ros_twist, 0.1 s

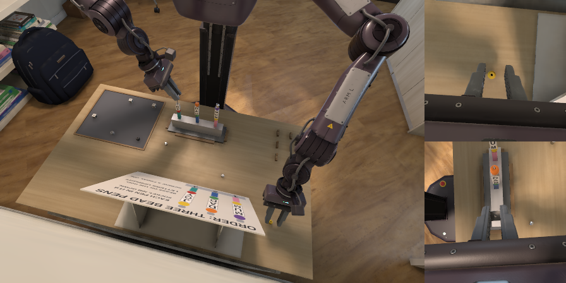R 336 -61 254, -2 50 -87, 100 4 0, 13. L 643 345 117, 50 0 -87, 0 -100 0, 28. Base. Camera 799 142 786, -50 -7 -86, -22 97 5

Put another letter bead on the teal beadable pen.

right_twist: {linear: {x: 0.000, y: 0.003, z: -0.027}, angular: {x: 0.00, y: 0.00, z: 0.00}}
right_gripper: {position: 0.000}
left_twist: {linear: {x: -0.010, y: 0.002, z: -0.031}, angular: {x: 0.00, y: 0.00, z: 0.00}}
left_gripper: {position: 0.028}
cmd_vel: {linear: {x: 0.000, y: 0.000}, angular: {z: 0.00}}
